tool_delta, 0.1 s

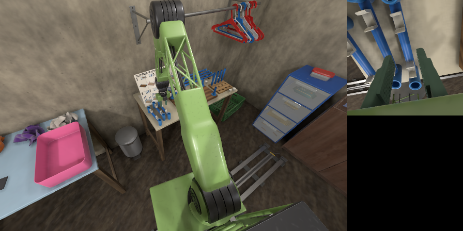R -88 805 824, -1 100 0, 85 1 53, 38. Base. Camera 890, 0 75 66, 100 0 0

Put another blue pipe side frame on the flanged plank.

R500501503 B500500500
